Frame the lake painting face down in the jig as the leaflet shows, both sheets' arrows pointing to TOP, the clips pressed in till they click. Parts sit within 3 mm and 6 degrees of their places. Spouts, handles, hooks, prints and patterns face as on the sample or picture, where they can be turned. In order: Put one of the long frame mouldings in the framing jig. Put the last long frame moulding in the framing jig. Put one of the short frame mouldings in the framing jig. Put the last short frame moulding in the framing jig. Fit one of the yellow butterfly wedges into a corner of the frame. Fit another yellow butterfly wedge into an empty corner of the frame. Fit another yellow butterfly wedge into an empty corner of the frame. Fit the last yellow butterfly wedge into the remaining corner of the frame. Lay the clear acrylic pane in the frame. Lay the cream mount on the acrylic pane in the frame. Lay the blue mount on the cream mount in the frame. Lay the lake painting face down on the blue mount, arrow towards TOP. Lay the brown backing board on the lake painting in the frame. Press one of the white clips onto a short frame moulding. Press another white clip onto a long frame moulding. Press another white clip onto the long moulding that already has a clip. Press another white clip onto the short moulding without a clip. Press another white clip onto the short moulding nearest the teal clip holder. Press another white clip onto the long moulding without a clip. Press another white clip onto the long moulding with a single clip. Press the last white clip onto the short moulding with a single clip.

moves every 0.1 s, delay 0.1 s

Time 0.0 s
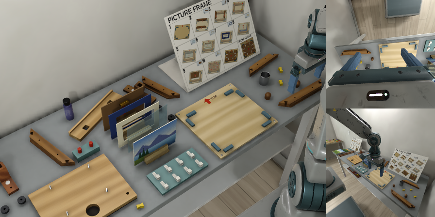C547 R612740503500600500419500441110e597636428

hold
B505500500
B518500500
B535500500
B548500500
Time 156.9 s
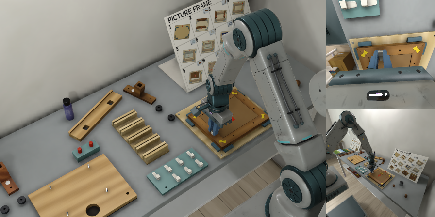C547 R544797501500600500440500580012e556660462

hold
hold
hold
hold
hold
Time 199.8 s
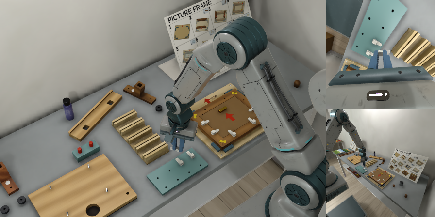C547 R513791479500600500401500517012e547656450

R512499523500468500500
R512499523500469500500
R512499523500469500500
R511499523501469500500
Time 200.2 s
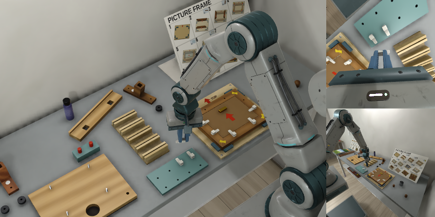C547 R518791489500600500404500473012e554657457

R511499522501468500500
R511499522500468499500
R512499523500469499500
R512499523500469500500
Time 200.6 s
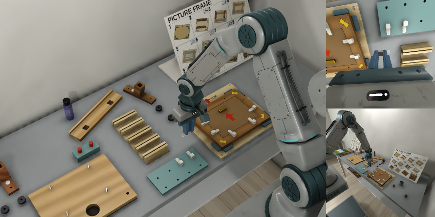C547 R522790498501600500424501435012e561659464

R512499523500469500500
R512499523500468500500
R511500523500468500500
R511501522500468500500
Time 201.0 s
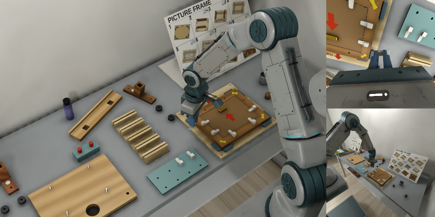C547 R527790507500600501459501409012e570662470

R511501522500469500500
R511502523500469500500
R512503523500469500500
R512505523500468500500
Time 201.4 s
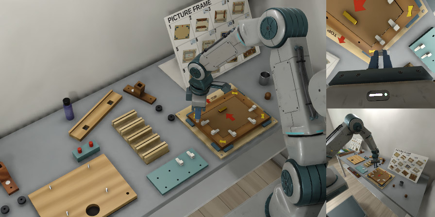C547 R532791516500600501501501400012e578667476

R511505522500468500500
R511505522500469500500
R510504521501471500500e519516513
R509504517501477500500
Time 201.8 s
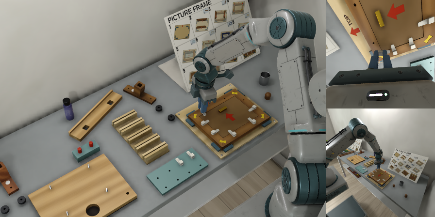C547 R537793525500600500543500410012e585674482

R506503512500484500500
R503501506500491499500
hold
hold
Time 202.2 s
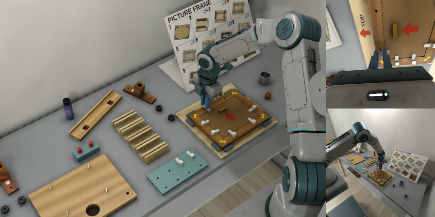C547 R539794529501600501560500420012e588676484

R500500500
hold
R500502500
R500506499500501501500
R500509499
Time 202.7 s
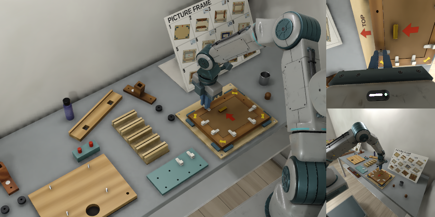C547 R539794529501600501560500420012e588677484

R501509500
R500505500
R500502500
hold
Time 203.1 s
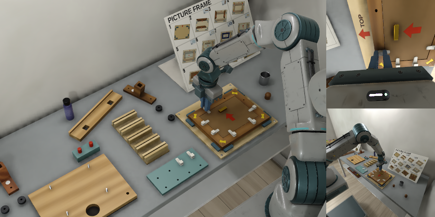C547 R539797529500600501559501420012e587678485

hold
R500505500
R500509500
R500511500
R500514500
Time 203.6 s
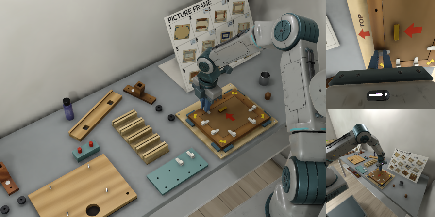C547 R539797529500600501560501420012e587678485

R500517500
R500518500
R500519500
R500517500
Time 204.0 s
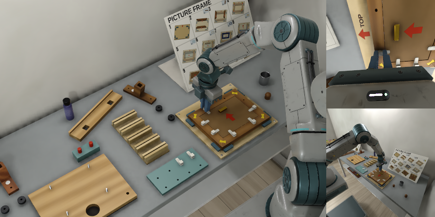C547 R539798529500600501559501420012e587679485

R500514500
R500509500
R500505500
R500502500
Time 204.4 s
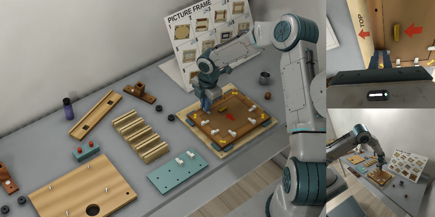C547 R539798529500600501559501420012e587679485

R500501500
hold
hold
R500501500500500500511
hold
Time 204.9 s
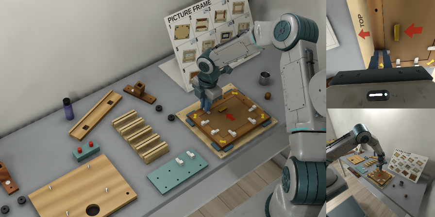C547 R539798529500600501560501420012e587678485

hold
hold
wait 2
R499491497
R497482492
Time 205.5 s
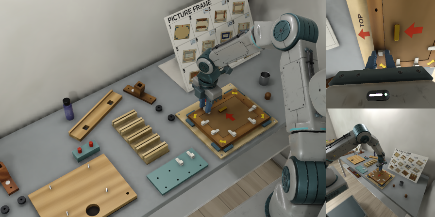C547 R539797529500600501560500420023e587678485

R491481476
R485489460
R480495449
R479497447
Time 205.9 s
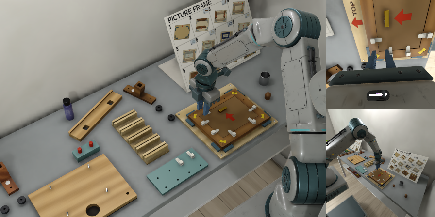C547 R533792515500600501560501420023e583669479

R480499446499500500500
R480501446
R480503446e477489485
R479505447
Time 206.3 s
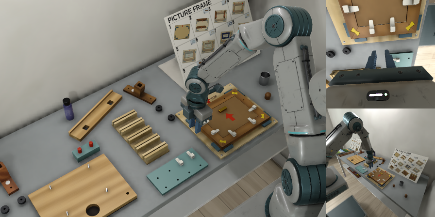C547 R525792494500600501560501420023e574662472

R480508449
R482511453499499500500
R486512462
R490510474
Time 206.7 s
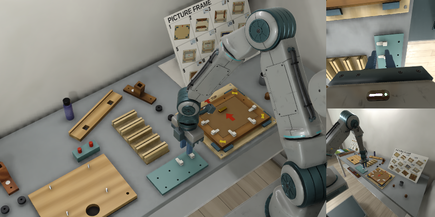C547 R518796475500600500560500420023e562661466

R495506487
R498503495
hold
hold
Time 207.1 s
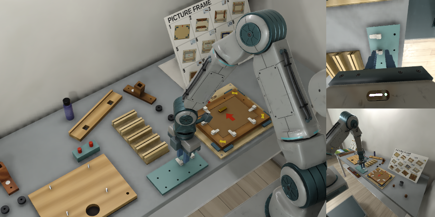C547 R516797472500600500560500420023e559661465

hold
R497505499
R495510498501501500500
R495514498
R497512499
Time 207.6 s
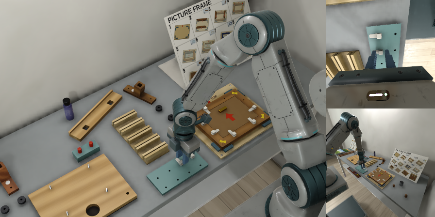C547 R515800471500600501560500420023e555663465

R500508500
hold
hold
hold
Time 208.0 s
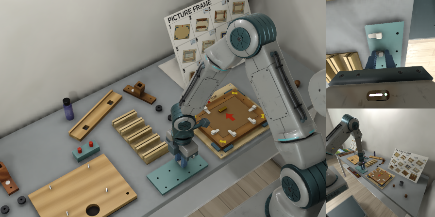C547 R515803471500600501560501420023e554664465

R500500500500500500478
hold
hold
hold
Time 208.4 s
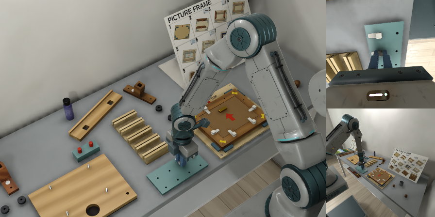C547 R515803471500600501560501420012e554664465

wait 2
R501489501
R502479503500503500500
R506476510500513501500
R511481518500523501500
R514486523500529500500
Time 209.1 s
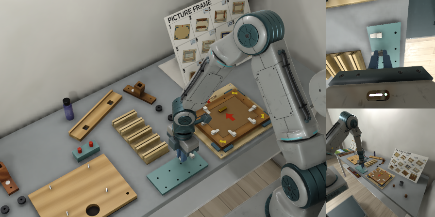C547 R516795474499600501550501414012e560659464

R515489525500531500500
R515493525500532500500
R515495526500532500500
R515497525500531500500
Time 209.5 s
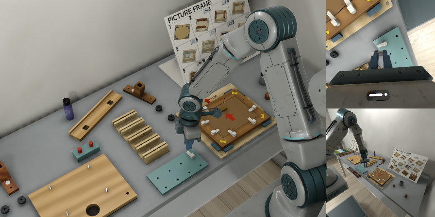C547 R522791484500600501510501400012e565657463

R515498525500531500500
R515499525500531500500
R516500526500531500500
R516499526500531500500
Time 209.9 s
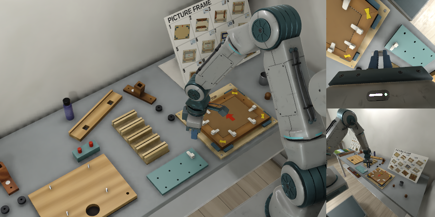C547 R528791494500600501467501406012e567658465

R515499525500532500500
R514499525500532500500e506503506
R515499525500531500500
R516499525500531500500
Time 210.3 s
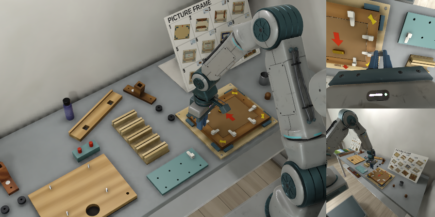C547 R534790504500600501430500429012e569659467

R515499525501531501500
R514499525501531501500
R515499525500531500500
R516499526500532500500
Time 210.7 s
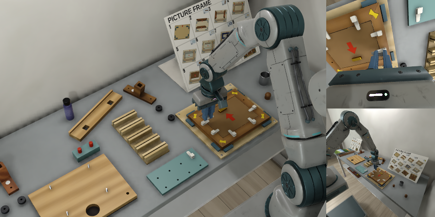C547 R541790514499600501406500465012e570661469

R515499525500531500500
R515499525500531500500
R515501525500531500500
R515503526500532500500
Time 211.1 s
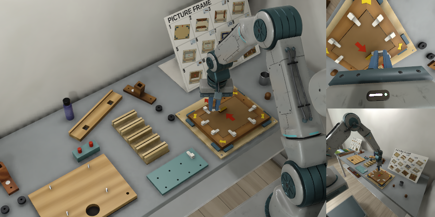C547 R547790524500600501400500508012e570664471

R515503525500531500500
R515504525500531500500
R515505525500531500500
R515506525500531501500
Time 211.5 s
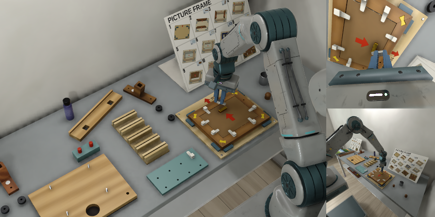C547 R553791534500600500413500549012e568669475

R514505523501529501500
R512504518501523500500
R508503513500516500500
R504502507500509500500
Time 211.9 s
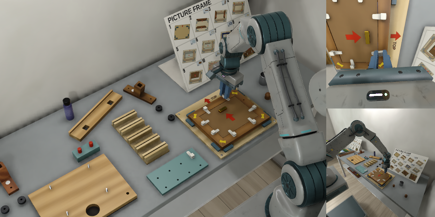C547 R558793542500600501436499577012e568673479

R502501503
hold
hold
R499504500
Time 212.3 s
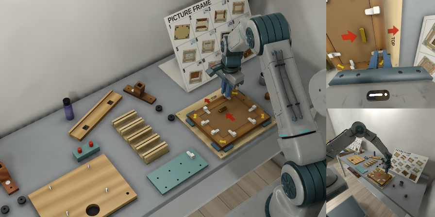C547 R559793544500600501441499580012e568674479

R499508500499499499500
R499509500
R499507500
hold
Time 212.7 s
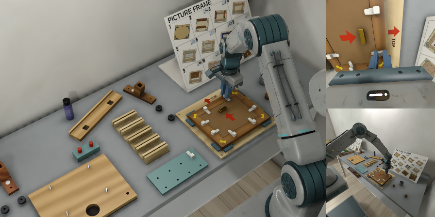C547 R558796544501600500440500580012e567676480

hold
R500500500
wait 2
R500505500
R500509500
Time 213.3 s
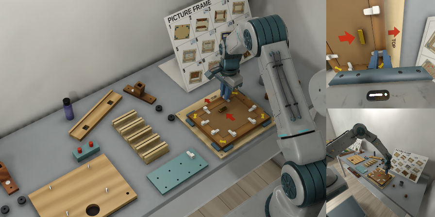C547 R558797544501600500440500580012e567677481

R500511500
R500513500
R500516500
R500518500
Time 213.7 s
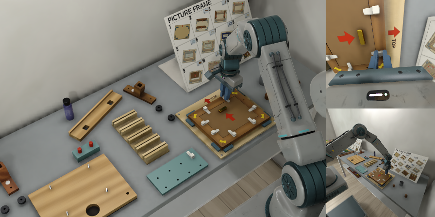C547 R558797544500600501440500580012e567677481

hold
hold
R500513500
R500509500
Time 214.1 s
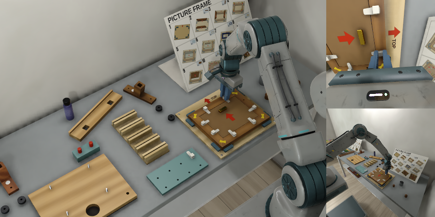C547 R558798544500600500440500580012e567677481

R500505500
R500501500
R500500500
hold
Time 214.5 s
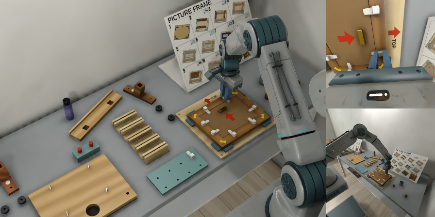C547 R558798544500600500440500580012e567677481

hold
R500500500500500500511
hold
hold
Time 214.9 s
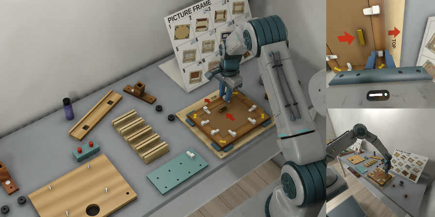C547 R558798544500600500440500580023e567677481

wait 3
R499491498
R497483492e503485491
R489482477
R482489462
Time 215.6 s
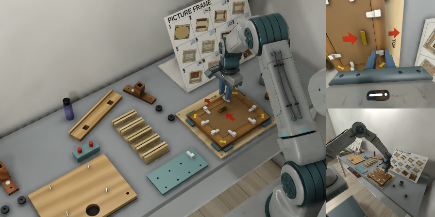C547 R557793540500600500440500580023e567672477

R475494452
R475496450
R475498449
R475499449
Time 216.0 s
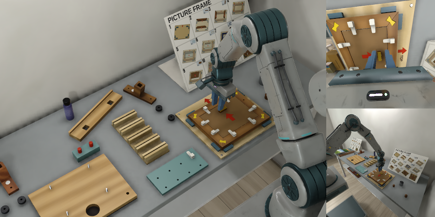C547 R547791521500600501440500580023e561663467

R474501448
R475502449
R475504449
R475505450
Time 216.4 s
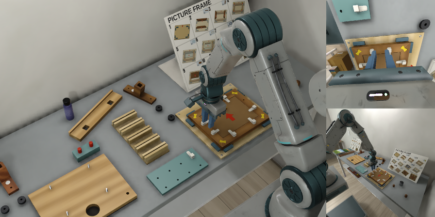C547 R536792500500600501440500580023e554657457

R476508451
R478511455
R483512464
R488510475
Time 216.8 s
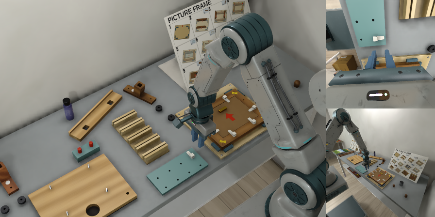C547 R528796482500600500440500580023e546656450

R494506487
hold
hold
hold
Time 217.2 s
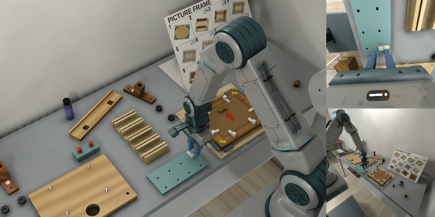C547 R526797479500600500440500580023e544657449

hold
R497505499
R495510498501500501500
R495514498
R498512499
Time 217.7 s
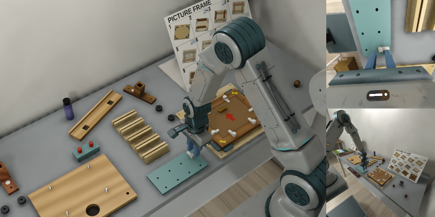C547 R525800478500600501440499580023e542659450

R500508500
hold
hold
hold
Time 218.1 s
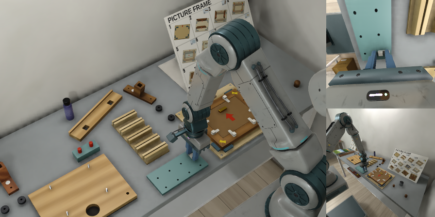C547 R524803478500600501440499580023e541661452

R500500500500500500478
hold
hold
hold
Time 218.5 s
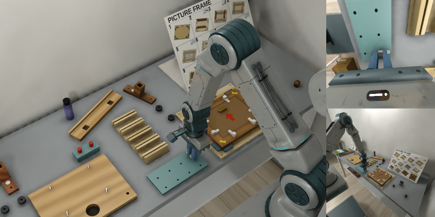C547 R524802478499600501440499580012e541661452

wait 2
R500490501500499500500
R503480504500497500500
R511474514500490500500
R521477526500482500500
R528483535500476500500
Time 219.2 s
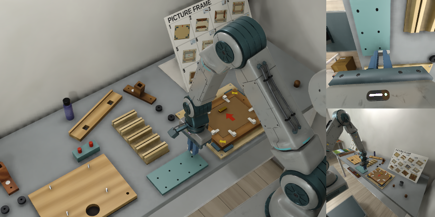C547 R527795482499600501433499574012e548655450

R531490538500474499500
R531494538500473499500
R531497538500473499500e534505525
R532498538500473500500e536506525
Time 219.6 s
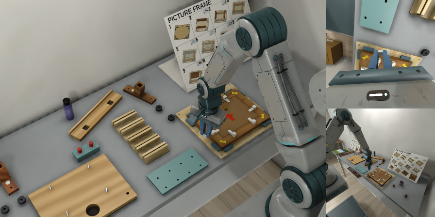C547 R539791497500600501411500546012e561655459

R532498539500473500500
R530498539500472500500
R530499538500472500500
R531499538500473500500
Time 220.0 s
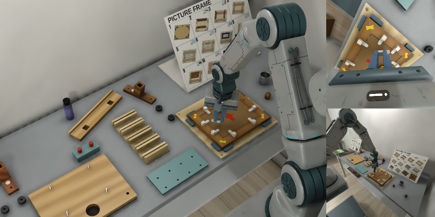C547 R552790512500600501400500509012e575658468

R532500539500473500500
R531501539500472500500
R531503539500472500500
R530506537500474500500
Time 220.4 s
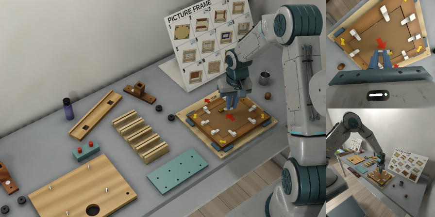C547 R564790528500600500404500471012e587665475

R528508535501476500500
R522507528501480500500
R516505520500485499500
R508502510500492499500
